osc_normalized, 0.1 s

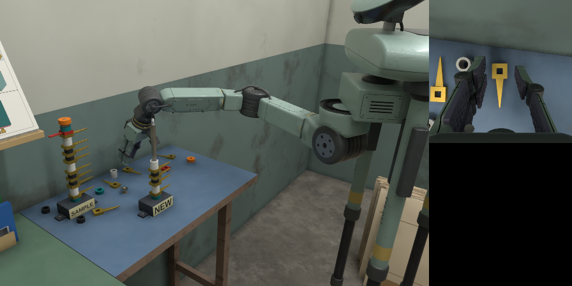R 891 -162 60, 40 -17 -90, -39 -92 0, 39. Base. Camera 481 966 608, 9 -92 -39, -99 -11 3

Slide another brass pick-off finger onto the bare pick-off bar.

[0.003, 0.002, -0.060, 0.000, 0.000, 0.000, 0.35, 0.000, 0.000, 0.000]
